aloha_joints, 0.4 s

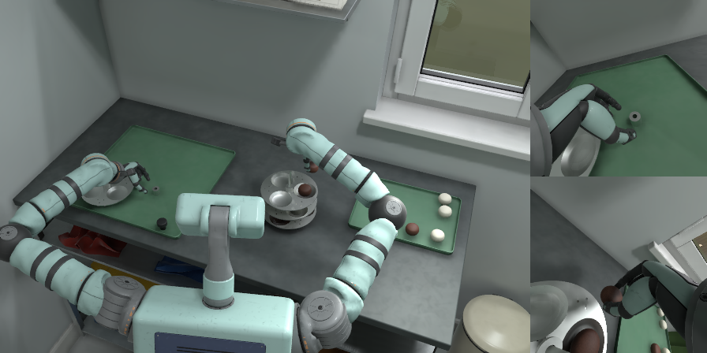R joints 118 59 -60 91 114 -133 127, 658 -176 149, 1 0 -100, 89 -45 1, 16, tips 13 19 104, 13 57 105, 6 37 53. L joints 79 101 -49 106 112 -53 62, 618 322 54, 6 -47 -88, -99 -13 0, 27, tips 13 -12 104, 12 -67 106, 5 -36 62. Torso joints 65. Base. Camera -476 -177 1155, 73 9 -68, 12 -99 0
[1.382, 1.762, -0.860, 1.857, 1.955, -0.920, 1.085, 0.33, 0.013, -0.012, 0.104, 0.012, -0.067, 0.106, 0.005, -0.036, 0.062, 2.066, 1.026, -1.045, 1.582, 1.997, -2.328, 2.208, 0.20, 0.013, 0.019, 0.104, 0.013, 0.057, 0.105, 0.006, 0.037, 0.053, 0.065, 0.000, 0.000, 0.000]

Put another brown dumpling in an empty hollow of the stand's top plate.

[1.383, 1.761, -0.860, 1.857, 1.954, -0.921, 1.086, 0.34, 0.012, -0.011, 0.104, 0.012, -0.067, 0.106, 0.005, -0.037, 0.062, 2.182, 0.880, -1.135, 1.562, 2.070, -2.340, 2.324, 0.02, 0.014, 0.025, 0.103, 0.014, 0.050, 0.103, 0.006, 0.037, 0.054, 0.065, 0.000, 0.000, 0.000]
